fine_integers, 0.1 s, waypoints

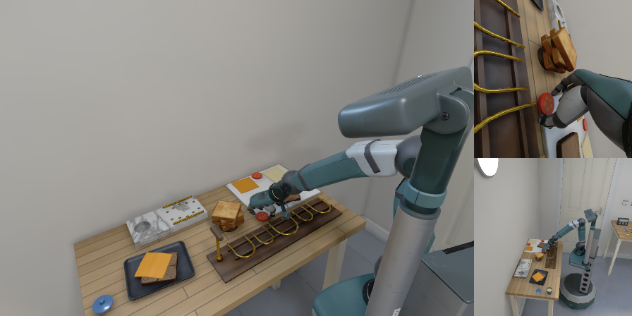R 449 236 22, 26 -19 -95, 57 82 0, 33, tips 15 13 124, 15 80 125, 6 43 74. Camera -306 504 731, 84 -20 -50, -26 -96 -4
44910,23593,2229,8489,26929,-1437,3342,1466,1338,12417,1508,8031,12509,619,4328,7406

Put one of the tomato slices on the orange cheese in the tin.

44867,23598,2189,8596,26879,-1492,3571,1475,1172,12416,1531,8205,12511,620,4337,7451
